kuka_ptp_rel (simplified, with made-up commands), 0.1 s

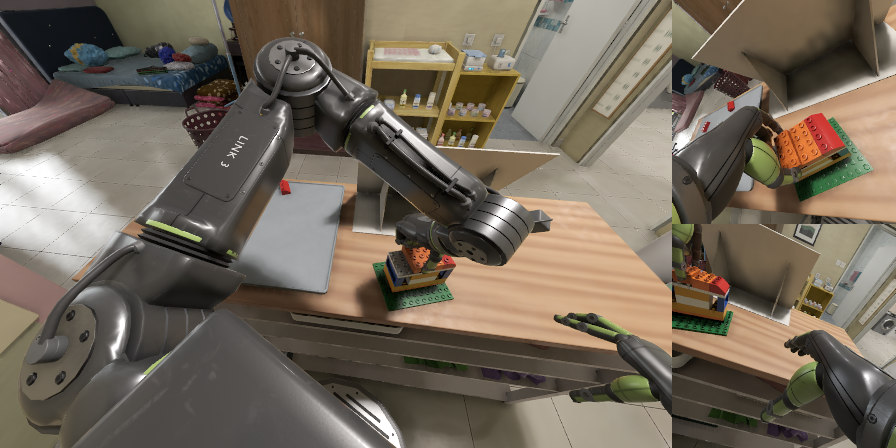R joints -13 57 12 132 -110 53 -166, 391 -242 72, 15 39 -91, 91 31 29, 96, tips 15 -12 123, 21 106 124, 4 106 125, -13 107 122, -28 104 102. L joints 113 12 -109 114 82 -98 143, 413 52 121, 1 -1 -100, -71 -70 0, 38, tips 16 -11 124, 13 -83 125, 6 -45 63, -10 -43 56, -22 -42 51. Torso joints 340. Base. Head 33 47. Camera 87 42 509, 57 38 -73, 55 -84 0

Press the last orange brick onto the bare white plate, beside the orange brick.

L: PTP_REL {A1 0.21, A2 0.08, A3 0.21, A4 0.01, A5 0.23, A6 -0.14, A7 -0.16}
L: GRIP(23.0)
